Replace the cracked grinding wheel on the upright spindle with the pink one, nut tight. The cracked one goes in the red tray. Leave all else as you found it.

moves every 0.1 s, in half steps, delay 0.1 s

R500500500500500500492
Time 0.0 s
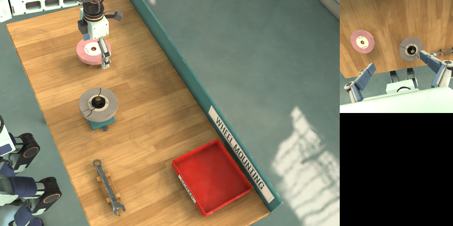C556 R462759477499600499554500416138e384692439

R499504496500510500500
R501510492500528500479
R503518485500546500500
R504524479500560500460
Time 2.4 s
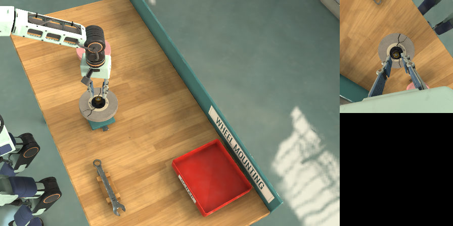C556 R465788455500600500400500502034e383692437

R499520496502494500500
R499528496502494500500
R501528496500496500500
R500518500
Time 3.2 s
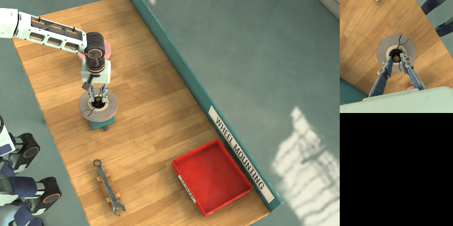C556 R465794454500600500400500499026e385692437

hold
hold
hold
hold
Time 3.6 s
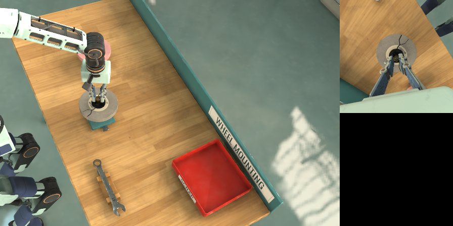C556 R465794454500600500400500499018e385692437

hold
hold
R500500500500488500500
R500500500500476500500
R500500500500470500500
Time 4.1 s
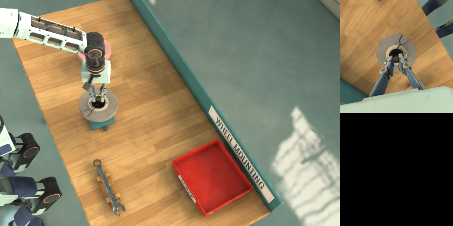C556 R465794454500600500400500493018e385692437

R500500500500466500500
R500500500500440500500
R500500500500410500500
R500500500500396498500
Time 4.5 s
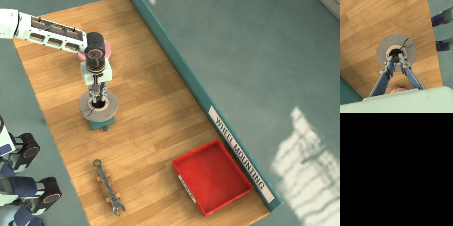C556 R465794454500600501414500448018e385692437

R500500500500392498500
R502500500498390498500
R502500500498392500500
R502500500500394500500
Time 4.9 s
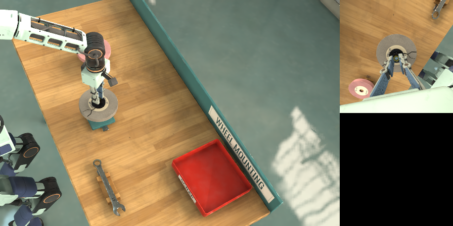C556 R465794454500600500470500405018e385692435

R502500500500392498500
R500500500500390498500
R500500500500392498500
R500500502498392498500
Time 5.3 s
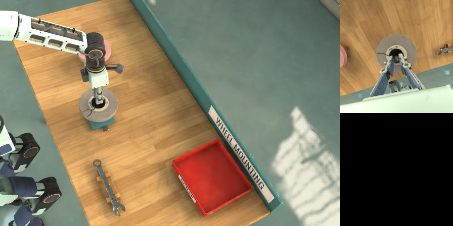C556 R465794454500600501557501418018e386692434

R500500502498394498500
R500500502500392498500
R500500500500392498500
R500500500500392498500
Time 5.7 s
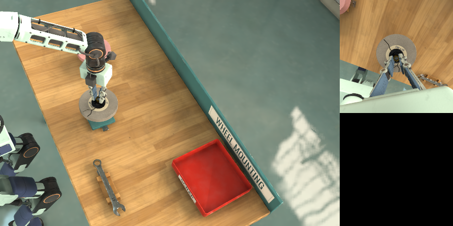C556 R465794454500600500599500484018e386692433

R500500502500392498500
R500500502498394498500
R500500502500392498500
R500500500500392498500
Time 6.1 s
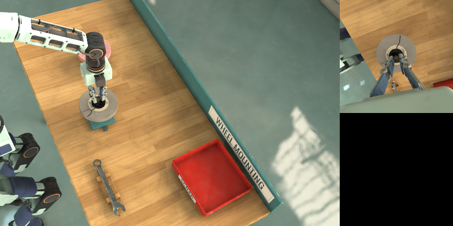C556 R465794454500600500585500553018e386692432

R500500500500394500500
R500500500500394500500
R500500500500398498500
R500500500500436498500
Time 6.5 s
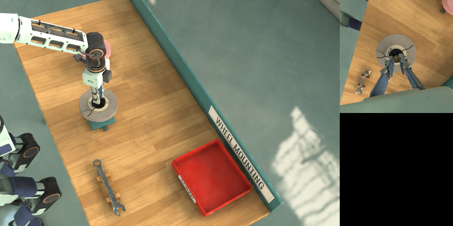C556 R465794454500600501521500598018e387692431

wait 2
R500500500500500500500
hold
R500500500500500500510
hold
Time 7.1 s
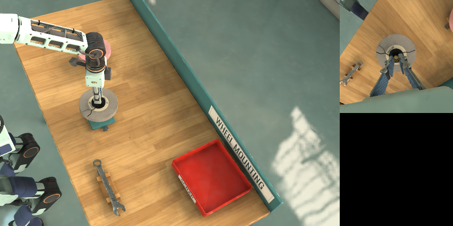C556 R465794454500600501503499600018e386692431

hold
hold
R500500500500508500500
R500500500500548500500
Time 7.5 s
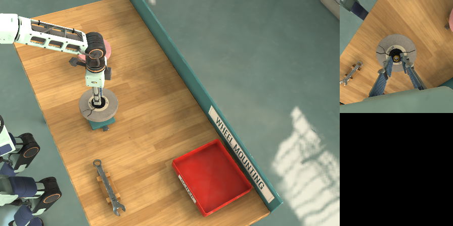C556 R465794454500600501503499600028e386692431

R500500500500592500500
R500500500500612502500
R500500500500614502500
R500502502500616500500
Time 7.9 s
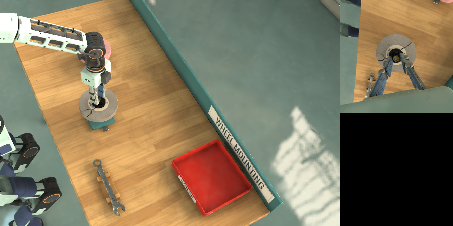C556 R465794454500600500565500576028e386692432

R500500500502618500500
R500500500502618500500
R500500500500616502500
R500500500500614502500
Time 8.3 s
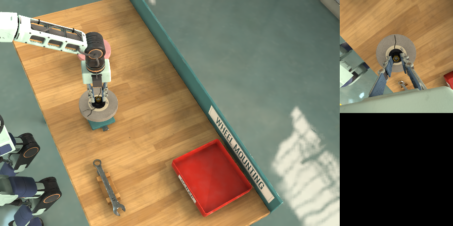C556 R465794454500600500600500499028e386692433

R500500500500616500500
R500500500502616500500
R500500500502614502500
R500500500502616502500
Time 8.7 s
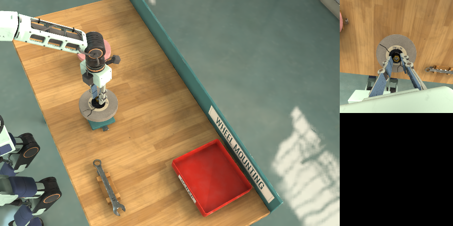C556 R465794454500600500564500423028e386692434

R500500500500616502500
R500500500500616500500
R500500500500616500500
R500500500502616500500
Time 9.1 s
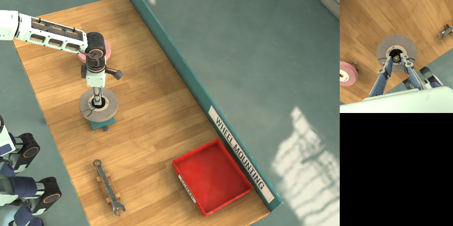C556 R465794454500600500492500400028e385692435

R500500500502616502500
R500500500500616502500
R500500500500616502500
R500500500500616500500
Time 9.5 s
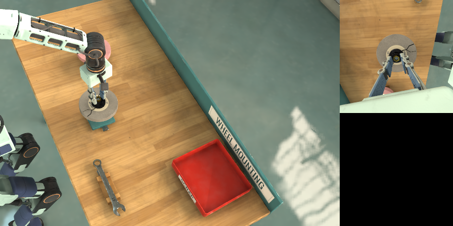C556 R465794454500600500413500451028e385692437

R500500500500616500500
R500500500502614500500
R500500500502608500472
R500500500500568500500
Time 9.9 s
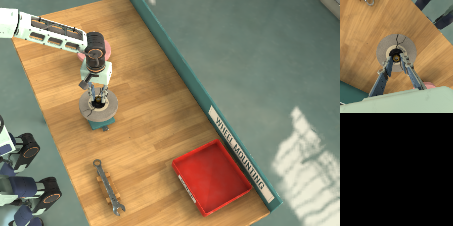C556 R465794454500600501406500534028e385692438

hold
R500500500500504500500
hold
hold
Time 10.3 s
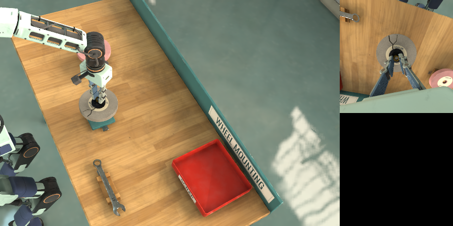C556 R465794454500600500415500553018e385692438

R500500500500490500500
R500500500500450500500
R500500500500408500500
R500500500498388500500
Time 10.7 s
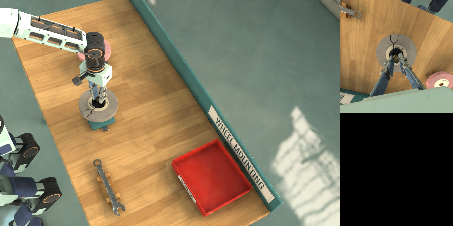C556 R465794454500600500408500539018e385692438

R500500500498386498500
R500500500500386498500
R502500500500382500500
R502500500500384500500
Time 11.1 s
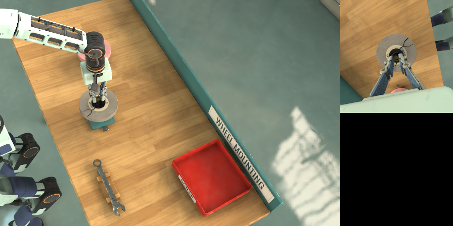C556 R465794454500600500410500456018e385692436

R502500500500386498500
R502500500500384498500
R502500500500384498500
R502500500500384498500
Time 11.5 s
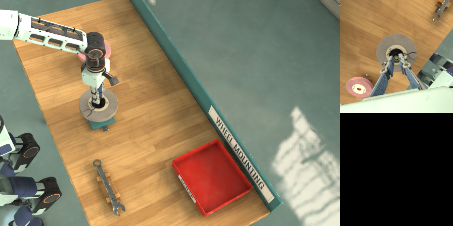C556 R465794454499600501476500403018e386692435

R502500500500384498500
R502500502500384498500
R502500502500384498500
R502500502499384496500
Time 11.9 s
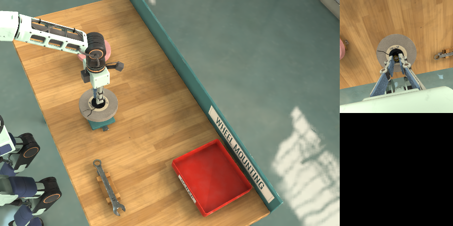C556 R465794454499600501568501426018e386692433

R500500502499384496500
R500500502500384498500
R500500502498384498500
R500500502500382498500
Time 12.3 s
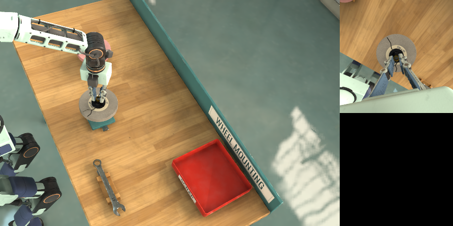C556 R465794454499600501600501503018e386692432

R500500502500382498500
R500500502500384498500
R500500502500386498500
R500500502500384498500
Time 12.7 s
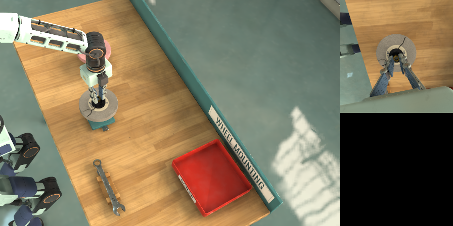C556 R465794454500600500561500579018e386692431

R500500500500392498500
R500500500500432500500
R500500500500476500500
hold
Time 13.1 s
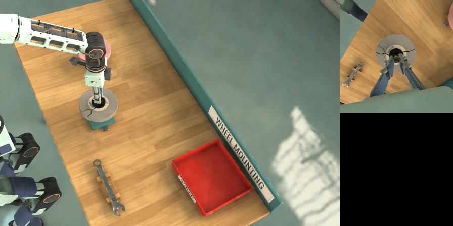C556 R465794454500600500504500600018e387692430

hold
R500500500500500500510
hold
hold
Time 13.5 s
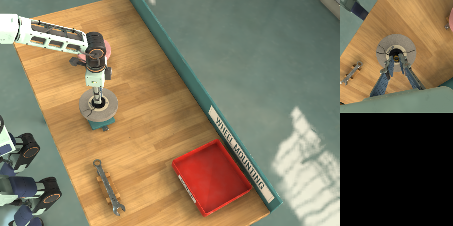C556 R465794454500600501503500600025e387692430

hold
R500500500500526500500
R500500500500572500500
R500500500500604500500
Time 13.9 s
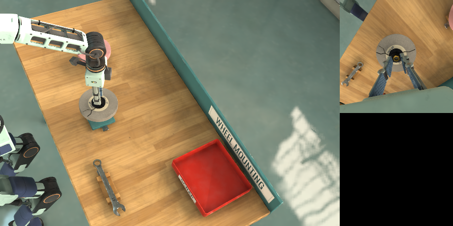C556 R465794454500600500511500599028e387692431

R500500500500614500500
R500500500502616502500
R500500500502616502500
R500500500500616502500
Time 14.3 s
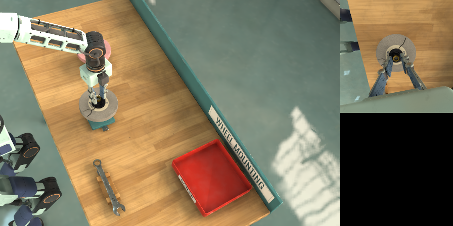C556 R465794454500600500580500560028e386692432

R500500502500616500500
R500500500500616500500
R500500498500614502500
R500500500502616502500
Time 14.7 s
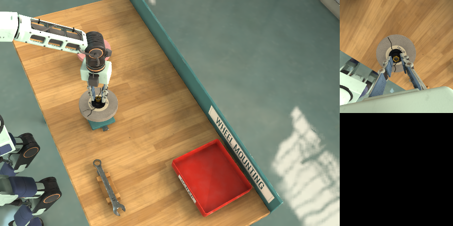C556 R465794454500600500597500477028e386692433

R500500500502616500500
R500500500500616500500
R500500500500618502500
R500502500500616502500
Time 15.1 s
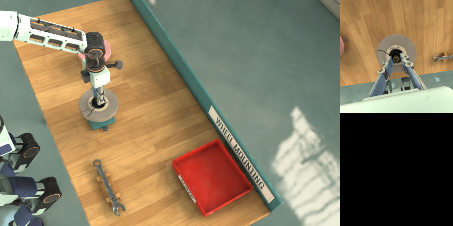C556 R465794454500600500535500406028e386692434

R500500500502616500500
R500500500502616500500
R500500500500616500500
R500500500500614502500
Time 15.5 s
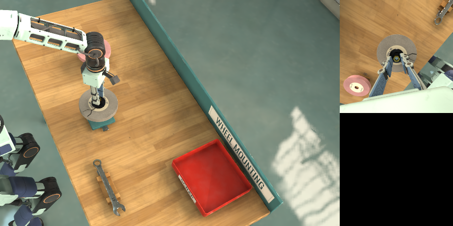C556 R465794454500600501460501408028e385692435

R500500500502616502500
R500500500502616500500
R500500500500616500500
R500500500500616502500
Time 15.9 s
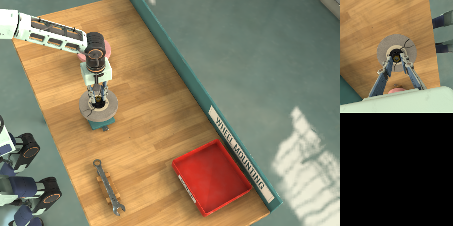C556 R465794454500600501404500471028e385692436

R500500500500616502500
R500500500500590500472
R500500502500544500500
R500500500
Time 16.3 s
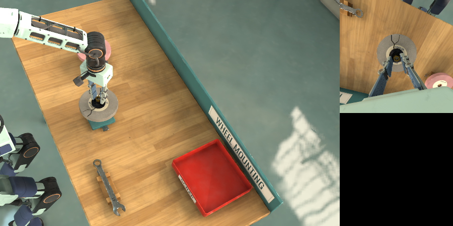C556 R465794454500600500412500548026e385692438

hold
hold
hold
R500500500500474498500
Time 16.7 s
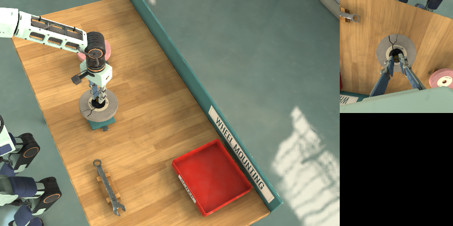C556 R465794454500600500415500552018e385692438

R500500500500428498500
R500500500500396500500
R500500500500386500500
R500500500500384498500
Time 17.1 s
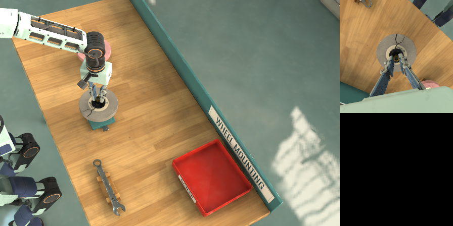C556 R465794454500600500400500509018e385692437

R500500500500384498500
R502500500498384498500
R502500500498384498500
R502500500500384498500
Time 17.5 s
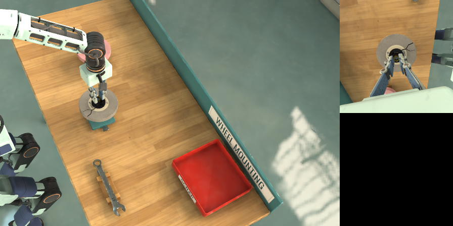C556 R465794454500600500437500422018e385692435

R502500500500384498500
R502500500500384498500
R502500500500384498500
R502500500498384498500
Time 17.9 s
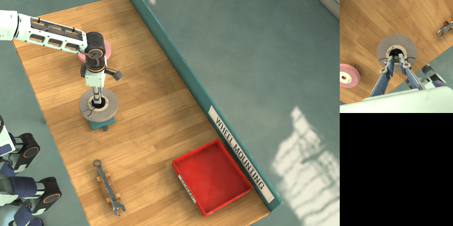C556 R465794454500600501519501402018e386692434

R502500500498384498500
R502500500500386498500
R500500500500384498500
R500500502498384498500
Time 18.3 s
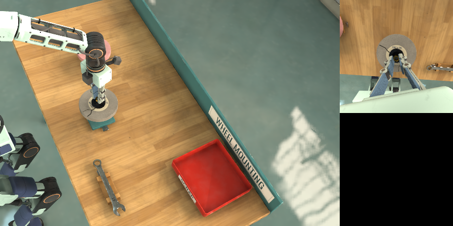C556 R465794454499600501582501442018e386692433

R500500502498384498500
R500500500500384498500
R500500500500384498500
R500500500500384498500
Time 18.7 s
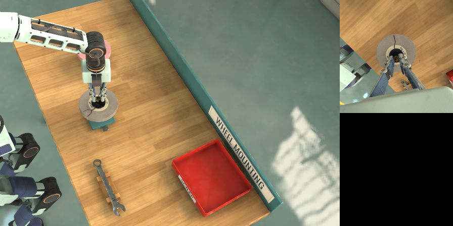C556 R465794454500600500597500526018e386692432

R500500500500384498500
R500500500500384498500
R500500500500384498500
R500500500500410500500
